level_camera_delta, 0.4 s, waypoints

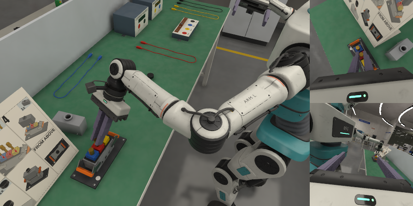R 439 445 985, -39 7 -92, -91 -14 38, 128. L -164 638 448, -34 88 -33, -70 0 71, 16. Base. Camera 753, 3 71 70, 100 -4 0

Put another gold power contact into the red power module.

R500500500 L500515500500500500492 B500500500
